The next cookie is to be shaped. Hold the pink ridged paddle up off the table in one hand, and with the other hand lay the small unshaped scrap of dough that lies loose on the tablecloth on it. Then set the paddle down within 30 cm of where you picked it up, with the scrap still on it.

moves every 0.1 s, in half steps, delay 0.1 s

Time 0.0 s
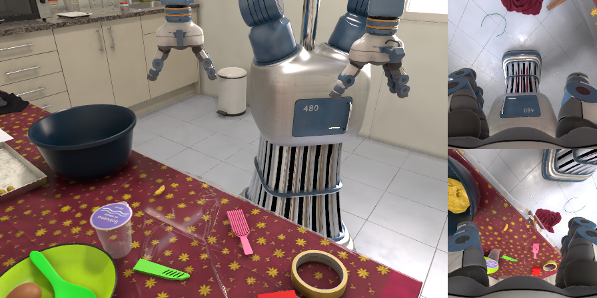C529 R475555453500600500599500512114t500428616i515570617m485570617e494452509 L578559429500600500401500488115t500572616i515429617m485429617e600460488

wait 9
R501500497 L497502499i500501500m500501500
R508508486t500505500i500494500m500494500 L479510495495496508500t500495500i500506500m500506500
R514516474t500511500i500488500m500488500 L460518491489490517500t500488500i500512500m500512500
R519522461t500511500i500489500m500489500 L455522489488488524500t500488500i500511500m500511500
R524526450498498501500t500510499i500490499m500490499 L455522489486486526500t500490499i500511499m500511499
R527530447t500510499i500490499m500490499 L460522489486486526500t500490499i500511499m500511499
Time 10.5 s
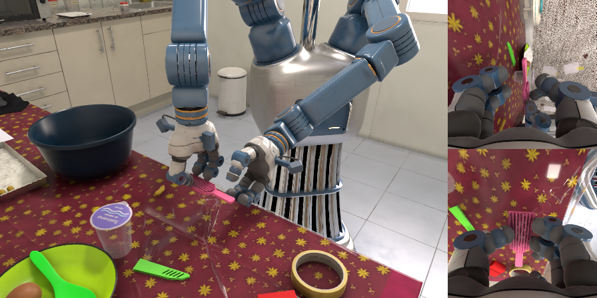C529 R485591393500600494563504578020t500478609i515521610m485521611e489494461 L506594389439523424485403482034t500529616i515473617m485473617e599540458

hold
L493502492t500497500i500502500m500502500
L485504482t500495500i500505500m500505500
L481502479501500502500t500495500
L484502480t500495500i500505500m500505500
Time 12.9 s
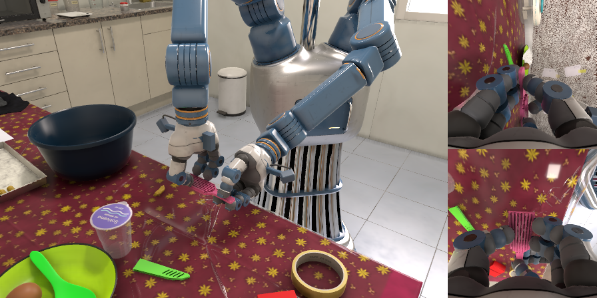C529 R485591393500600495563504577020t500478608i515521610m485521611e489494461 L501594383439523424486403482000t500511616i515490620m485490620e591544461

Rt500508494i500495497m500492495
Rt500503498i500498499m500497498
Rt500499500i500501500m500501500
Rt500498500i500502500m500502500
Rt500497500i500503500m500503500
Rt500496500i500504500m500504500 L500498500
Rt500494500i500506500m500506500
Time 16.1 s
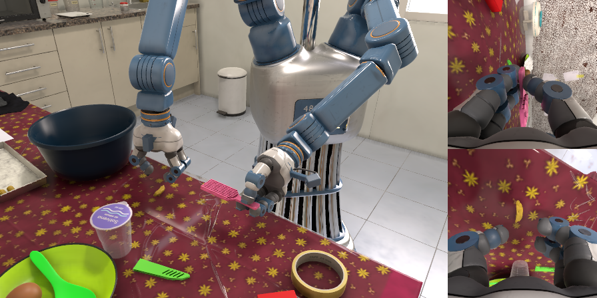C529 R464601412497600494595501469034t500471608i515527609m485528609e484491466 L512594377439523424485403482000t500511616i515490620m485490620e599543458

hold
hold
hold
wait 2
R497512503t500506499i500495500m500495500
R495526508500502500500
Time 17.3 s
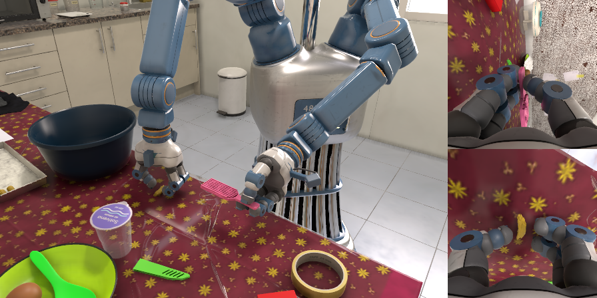C529 R463610413497600494595501467024t500476608i515523609m485524609e483498464 L512594377439523424485403482000t500511616i515490620m485490620e599543458

R498502501t500501500i500499500m500499500
Rt500500501i500499500m500499500
hold
Rt500502500i500498500m500497500
Rt500505500i500496500m500495500
Rt500505500m500495500
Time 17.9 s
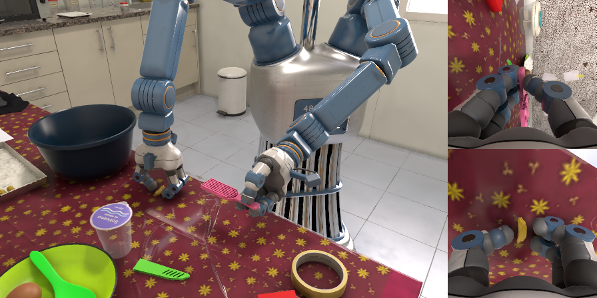C529 R462612413497600494595501467021t500477608i515522609m485522609e483499463 L512594377439523424485403483000t500511616i515490620m485490620e599543458

Rt500505500i500496500m500495500
Rt500505500i500495500m500495500
Rt500505500m500494500
Rt500505500i500495500m500494502
Rt500505500i500495502m500493502
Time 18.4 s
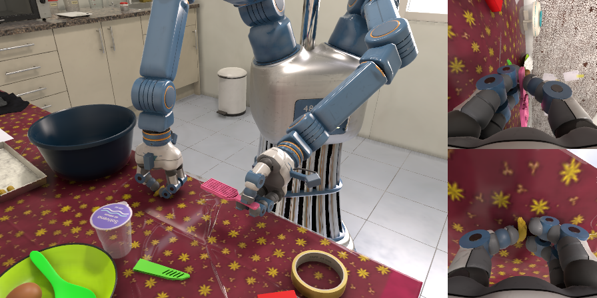C529 R462612413497600494595501467008t500484608i515516609m485515610e483499463 L512594377439523424485403483000t500511616i515490620m485490620e599543458

Rt500505500i500494503m500493501
Rt500505500i500493502m500494499
Rt500505500i500494500m500495498
Rt500506500i500495499m500496498
Rt500505499m500496498
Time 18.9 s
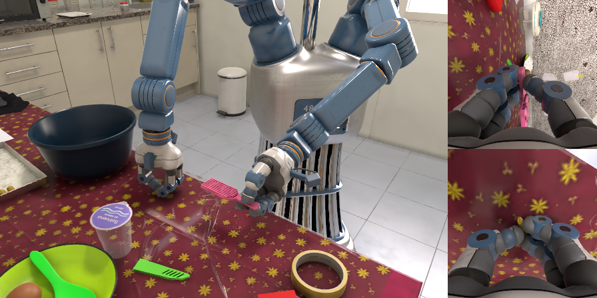C529 R463611413497600494595501467000t500491609i515509612m485508612e483498463 L512594377439523424485403483000t500511616i515490620m485490620e599543458

Ri500496498m500496498
Ri500496498
Ri500498499m501498499
Rt500504497m501498498
hold
R500496500
R500474500 L502500499
R502446499500498500500
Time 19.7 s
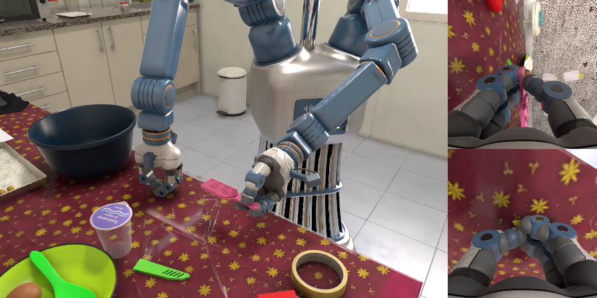C529 R462611413497600494595501467000t500494609i516507611m484507611e483498464 L512594377439523424485403483000t500511616i515490620m485490620e599543458

R503424501500486500500 L504498499
R500414500500472500500 L506498498
R504420499500466500500 L506498498
R509432495500464500500 L504498499
R517444487500462500500 L504498499
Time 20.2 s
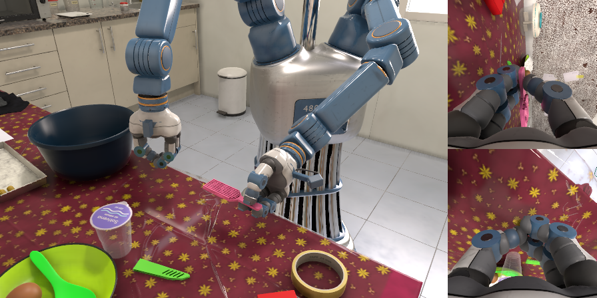C529 R463591413498600493599501488000t500494609i516507611m484506611e483485470 L513594377439523424485403483000t500511616i515490620m485490620e600543458

R525454480500462500500 L505498496
R533466475500464500500 L505500496
R539476473499464498500 L506500498
R540486470500462500500 L504498499498500501500
R540494470500462500500 L504498499
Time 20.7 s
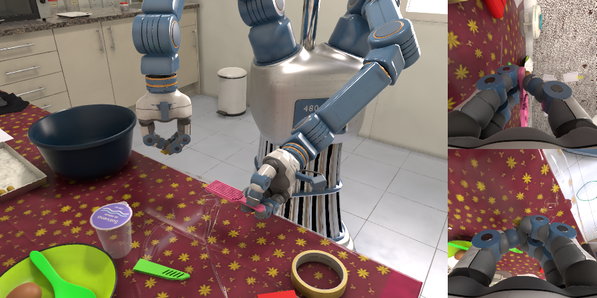C529 R471581407501600492597501523000t500494609i516507611m484506611e484481473 L514594376439523424485403483000t500511616i515490620m485490620e601543458

R543498467500464500500 L506500498
R543498467500464500500
R545498466500462500500 L504498499
R545500466500462500500e520518473 L504498499
R551500464500464500500 L504500499
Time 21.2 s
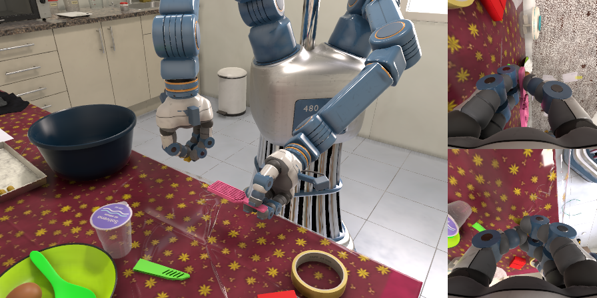C529 R483580397503600494583501556000t500494609i516507611m484506611e487485468 L515593375439523424485403483000t500511616i515490620m485490620e602543458

R555500460500464500500 L504500499
R560504454500468500500 L504500499
R562510453500474500500
R547522465500486500500 L502498499
R527528481 L502498499
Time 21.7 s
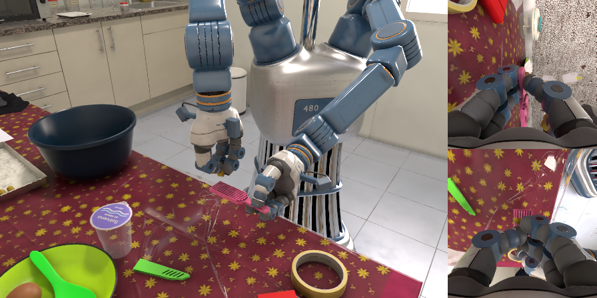C529 R499582386505600495563500577000t500494609i516507611m484506611e495493459 L516594375439523424485403483000t500511616i515490620m485490620e602544458

R511520494
hold
hold
hold
R499508503 L500500500
R500514504500502500500
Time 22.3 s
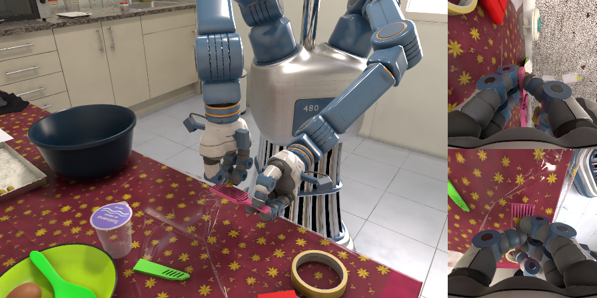C529 R501586384505600495563501577000t500494609i516507611m484506611e497497456 L516593374439523424485403483000t500511616i515490620m485490620e603544458

R499516503
R499512503
hold
R500502500
R500500500
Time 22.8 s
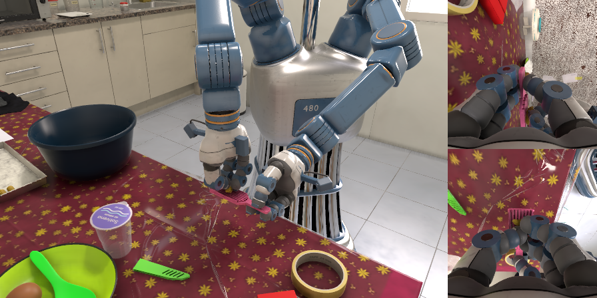C529 R501589385505600495564500577000t500494609i516507611m484506611e497498456 L516594374439523424485403483000t500511616i515490620m485490620e603544458

hold
Rt500502498
Rt500496500i499504500m501503500
Rt500486501i499512500m501511501
Rt500481501i499518499m501518500
Rt500481500m500518499
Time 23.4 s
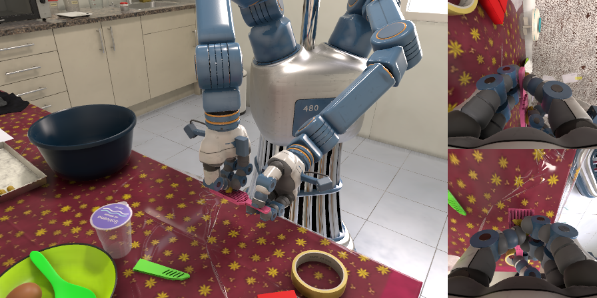C529 R501589385505600495564500577000t500491609i515509611m484509611e497498456 L516594374439523424485403483000t500511616i515490620m485490620e603544458

Rt500487499i500512500
Ri500508499m500508499
hold
hold
hold
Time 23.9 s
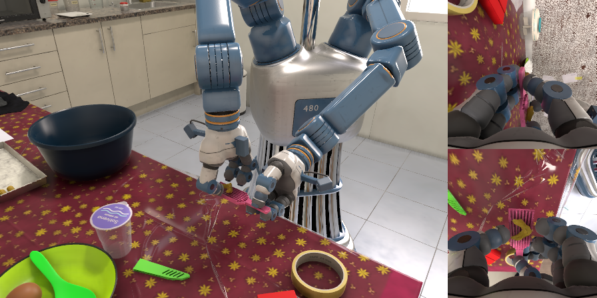C529 R501589385505600495564501577031t500472608i515526609m485526610e497498456 L516594374439523424485403483000t500511616i515490620m485490620e603544458

hold
R501502502498500505500
R503506501495500510500
R503508501496500508500
R501508502500502504500
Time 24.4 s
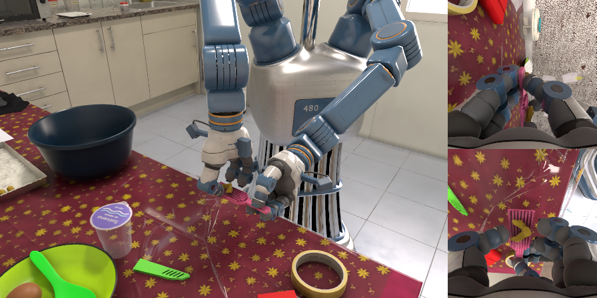C529 R501590385501600493564505577032t500472608i515527609m485527610e498497455 L516594374439523424485403483000t500511616i515490620m485490620e603544458

hold
R500500500
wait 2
Rt500503500i500497500m500497500
Rt500506500i500492500m500495500
Ri500490500m500495500
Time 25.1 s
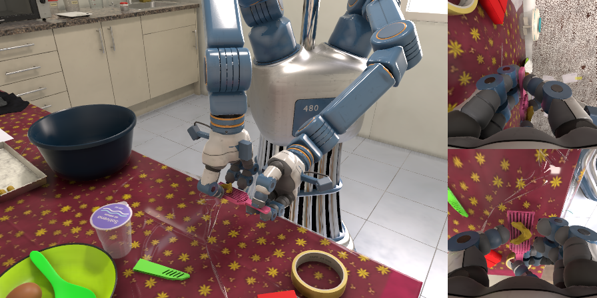C529 R501591385499600493564505576030t500473608i515526609m485526610e499497455 L516594374439523424485403483000t500511616i515490620m485490620e603544458

Rt500506500i500495500m500495500
Rt500500499i500499500m500494500
Rm500494500
Rt500503498i500497498m500498498
Rt500509495i500493496m500495496
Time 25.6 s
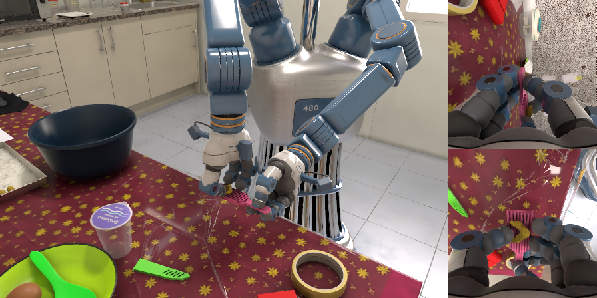C529 R501591385499600493564505576021t500476608i515520609m485520610e499497455 L516594374439523424485403483000t500511616i515490620m485489620e602544458

Rt500513492i500490494m500492494
Rt500514492i500489494m500491494
Rt500513491
hold
Rt500512491
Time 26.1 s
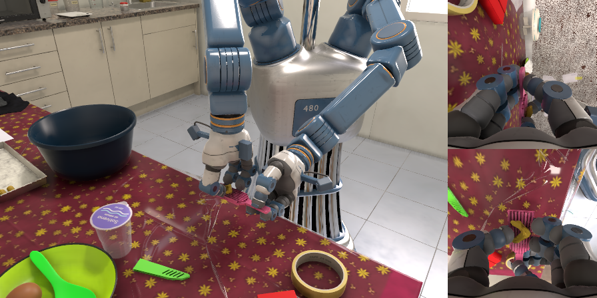C529 R501591385499600493564506576020t500478608i515520610m484520610e499497455 L516594374439523424485403483000t500511616i515490620m485489620e602544458

Rt500512492
Ri500490494m500492494
Lt500489493i500510495m499512494
Rm500492495 Lt500496498i500504498m500504498
Rt500511493 Lt500501500i500499499m500499499
Li500497497m500498497
Lt500502499i500495498m500496498
Lt500502500i500497498m500497498
Rm501493495 Lt500507499i500494498m500494498
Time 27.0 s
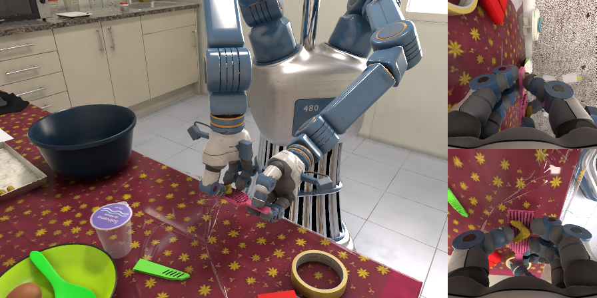C529 R501591385499600493564505576020t500478609i515520610m484520610e499497455 L516594374439523424485403483004t500513616i515487618m485486619e602544458

Lt500510500i500492499m500491499
Lm500493499
Rm501494496
Lt500502500m500498500
hold
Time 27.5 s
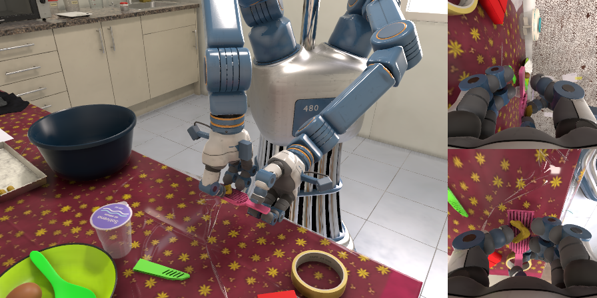C529 R501591385499600493564506576020t500477609i515520610m484520609e499497455 L516594374439523424485403483021t500523616i515479617m485479617e603544458

L501498504
L516498520
L531498537
L541492551
R501500502 L545486556
R501510502 L544480556e560458495
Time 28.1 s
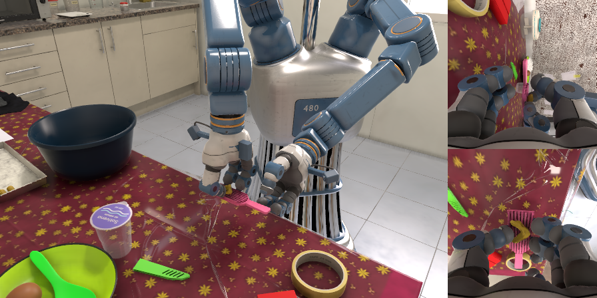C529 R501591385499600493564505576020t500477609i515520610m484520609e499497455 L522593381439523424485403483022t500523616i515478617m485479617e612539456

R500524500 L544474554
R500536500 L541470551
R500542500 L537470548
R498542501 L532474539
R499542503 L523480528
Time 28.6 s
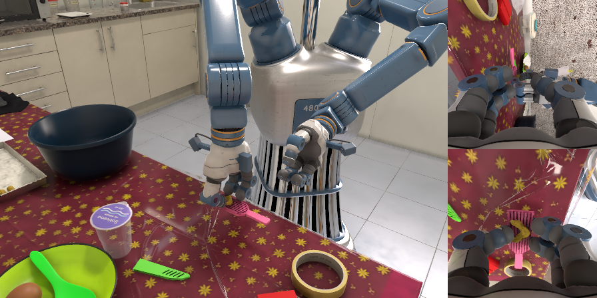C529 R501599385499600494564505576020t500477609i515520610m484520609e499504453 L535585397439523424485403483022t500523616i515478617m485479617e629527456

R500538500 L510490515
R500532500
R501526502
R498522501
R498516501
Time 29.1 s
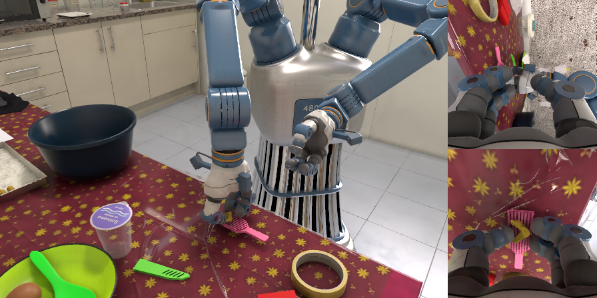C529 R501609385499600493564505576020t500477609i515520610m484520609e499510451 L537584400439523424485403483022t500523616i515478617m485479617e631526456

R501510502t500511492m501495497
R501504502 L501498502
hold
Rm500495497
hold
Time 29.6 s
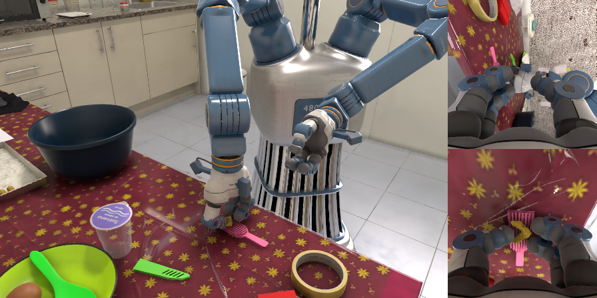C529 R501611385499600493564506576018t500478608i515521610m485516607e499511451 L537583400439522424485403483022t500523616i515478617m485479617e631526456

Rt500508495i500492495m500498499
Rt500503499i500497499m500501501
Rt500499500i500501500m500503501
Rt500498500m500504501
R500500500t500497500i500502500m500504501
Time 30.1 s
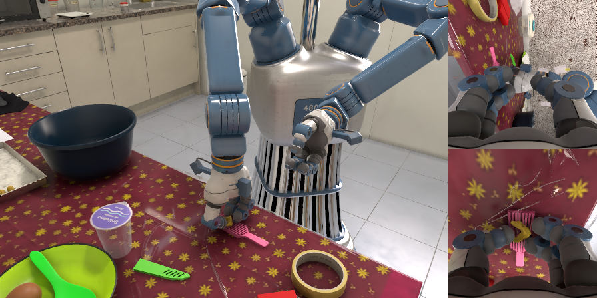C529 R501611385499600493564505576017t500478608i515521610m485514606e499511451 L537584400439522424485403483022t500523616i515478617m485479617e631526456

Rt500495500i500505500m500507501
Rt500494500i500507500m500509502
Rm500509502
Ri500503500
Ri500501499
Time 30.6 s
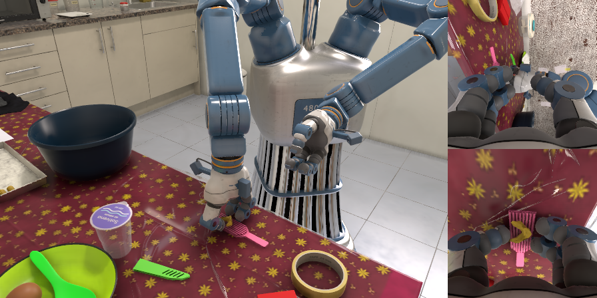C529 R501611385499600493564505576030t500472608i515526610m485523608e500511451 L537584400439522424485403483022t500523616i515478617m485479617e631526456

R500496500
R501478502
R501456504
R502432510
R504418522
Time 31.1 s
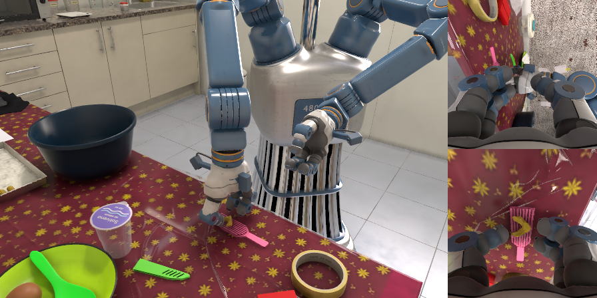C529 R501606385499600493564506576033t500471608i515527609m485527609e499507452 L537584400439523424485403483022t500523616i515478617m485479617e631526456

R507414536
R509422548
R510434554
R509444552
R507456542
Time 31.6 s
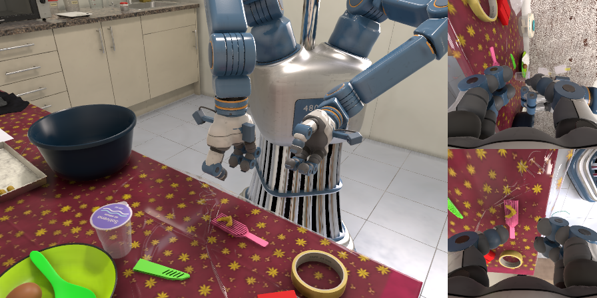C529 R503585395499600493564506576033t500471608i515527609m485527609e497486461 L537584400439522424485403483022t500523616i515478617m485479617e631526456

R505468530
R504484516
hold
R500500500
hold
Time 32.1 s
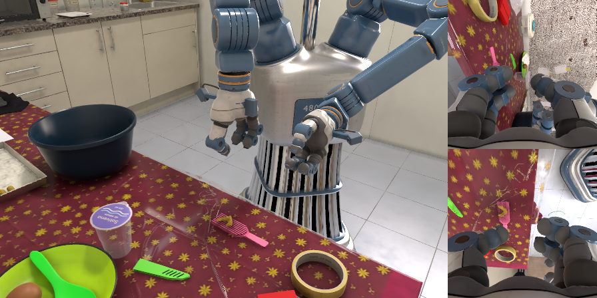C529 R504578402499600493564506576033t500471608i515527609m485527609e497478467 L537584400439522424485403483022t500523616i515478617m485479617e631526456

hold
hold
hold
hold
hold
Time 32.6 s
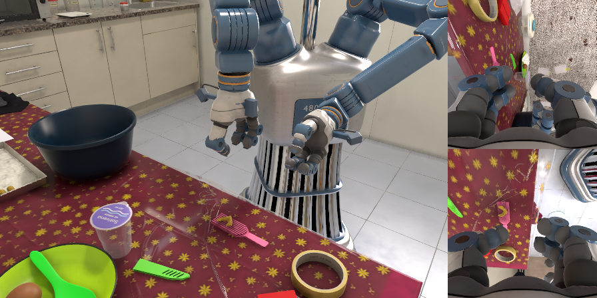C529 R504578402499600493564505576033t500471608i515527609m485527609e497478467 L537584400439522424485403483022t500523616i515478617m485479617e631526456

hold
hold
hold
hold
hold
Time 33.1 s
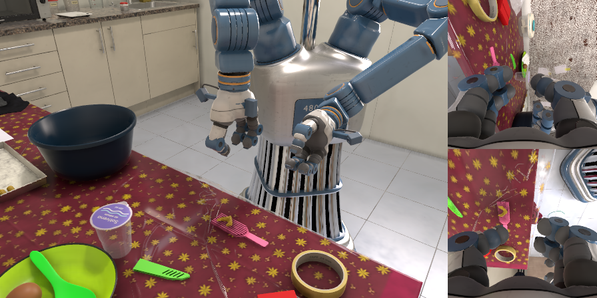C529 R504578402499600493564505576033t500471608i515527609m485527609e497478467 L537584400439522424485403483022t500523616i515478617m485479617e631526456

done
